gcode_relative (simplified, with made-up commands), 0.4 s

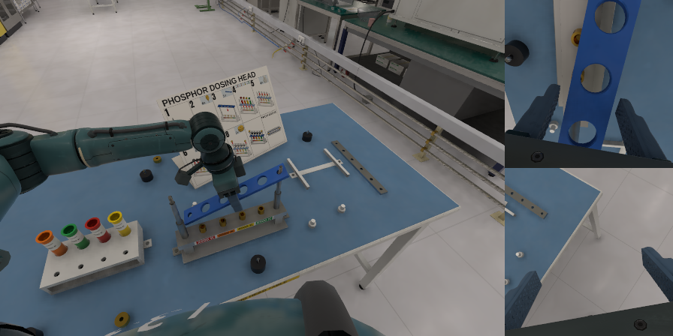R 433 -399 365, 49 -9 -87, -17 -99 0, 110. L 465 153 140, 10 -18 -98, 89 45 1, 62. Base. Head 14 45. Camera 109 20 610, 69 17 -70, 24 -97 0

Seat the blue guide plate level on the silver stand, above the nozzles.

T2 G91 G1 X0.0 Y0.2 Z-0.7 A-0.4 B0.0 C0.0 S21.8
